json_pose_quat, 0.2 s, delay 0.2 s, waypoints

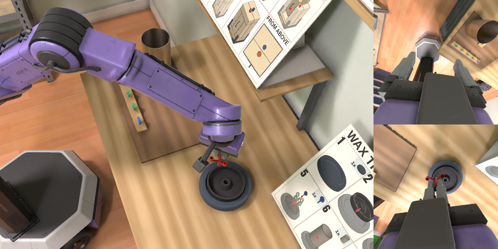R 380 -663 142, 19 8 -98, 37 -93 -1, 9. L 461 -52 309, 0 0 -100, 0 -100 0, 94. Base. Camera -30 -946 1010, 39 39 -84, 71 -71 0
{"right": {"position": [0.380, -0.663, 0.142], "rotation": [0.023, -0.977, -0.185, -0.103], "gripper": 0.009}, "left": {"position": [0.461, -0.052, 0.309], "rotation": [0.000, 1.000, 0.001, 0.001], "gripper": 0.094}, "base": [0.000, 0.000, 0.000]}

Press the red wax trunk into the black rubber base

{"right": {"position": [0.371, -0.698, 0.133], "rotation": [0.020, -0.977, -0.185, -0.101], "gripper": 0.000}, "base": [0.001, 0.000, 0.000]}
